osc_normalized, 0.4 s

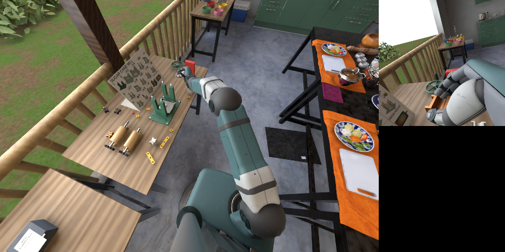R 645 600 1021, 10 84 -53, 99 -6 9, 24, tips 15 26 124, 21 65 125, 4 65 125. Base. Head 26 61. Camera -1 202 1626, 44 21 -87, 44 -90 0

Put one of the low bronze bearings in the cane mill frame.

[-0.078, 0.080, -0.025, 0.000, 0.002, 0.034, 0.82, 0.000, 0.000, 0.000, 0.000, 0.000, 0.000, 0.000, 0.000, 0.000, 0.000, 0.000, -0.001, 0.000, 0.000]
